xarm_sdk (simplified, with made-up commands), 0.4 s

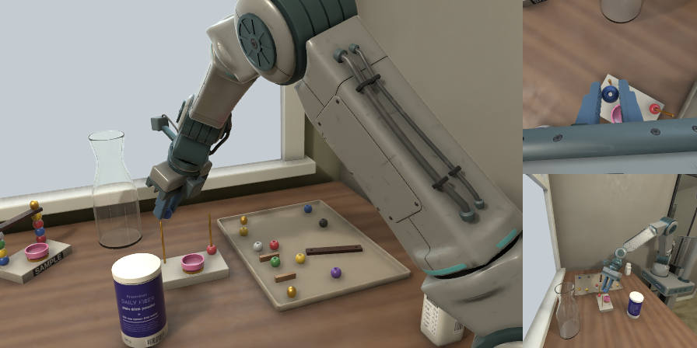R 678 243 146, 43 28 -86, 56 -83 1, 20. Base. Camera -185 346 541, 88 -30 -36, -33 -94 -2
arm.set_servo_cartesian([677.5, 243.3, 145.7, 179.4, -30.9, 34.6])
arm.set_gripper_position(155)
base.move(0.0, 0.0, 0.0)

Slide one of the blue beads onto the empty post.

arm.set_servo_cartesian([689.0, 251.7, 139.2, 179.6, -30.4, 34.5])
arm.set_gripper_position(125)
